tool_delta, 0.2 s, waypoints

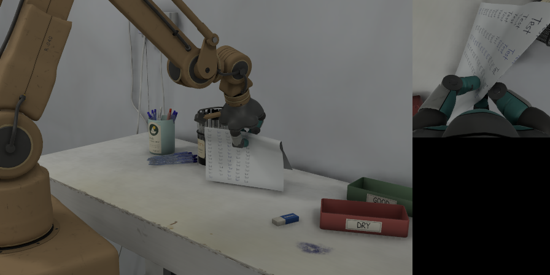R 100 318 1217, 21 89 40, 41 -45 79, 0, tips 0 -13 114, 7 4 118, -7 4 119. Camera 447, 0 25 97, 100 0 0

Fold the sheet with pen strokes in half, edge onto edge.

R500494489483500500511t500513491i473485464m527484464
